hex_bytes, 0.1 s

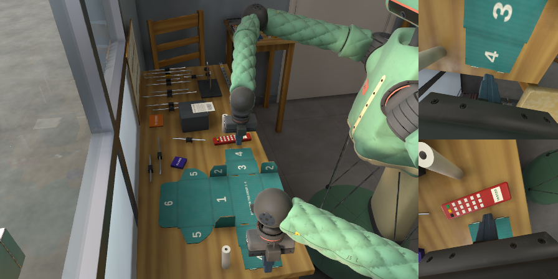R 97 792 946, -1 99 14, 100 0 8, 0. L 136 792 436, 1 99 -14, 100 -1 7, 0. Camera 1601, -1 64 77, 100 2 0

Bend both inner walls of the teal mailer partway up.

7F67FA837800800800FFF80A7FA841800800800FFF
